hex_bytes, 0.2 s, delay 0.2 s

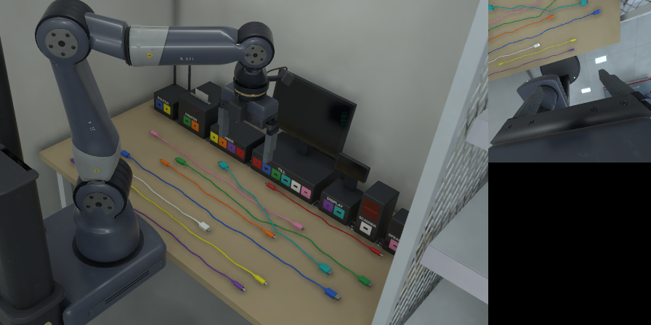R 58 726 996, 0 100 0, 75 0 -66, 110. Base. Camera 1969, 5 61 79, 100 -8 0

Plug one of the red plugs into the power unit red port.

7FF7FE8E3800800800000800800800
